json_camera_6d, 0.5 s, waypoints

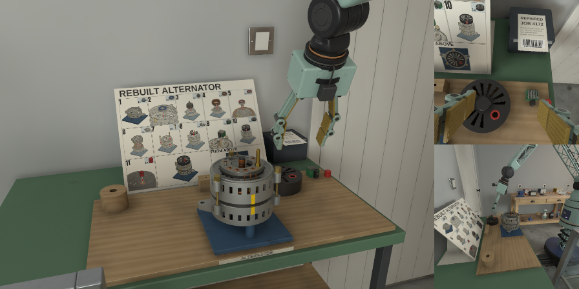R 218 -16 917, -5 71 71, 99 -8 14, 104. Camera 470, -2 -93 -36
{"arm": {"position": [0.218, -0.016, 0.917], "rotation": [-0.160, -0.703, 0.693, 0.986, -0.081, 0.145], "gripper": 0.104}}

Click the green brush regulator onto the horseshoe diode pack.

{"arm": {"position": [0.276, 0.015, 0.999], "rotation": [-0.240, -0.696, 0.676, 0.967, -0.109, 0.232], "gripper": 0.104}}
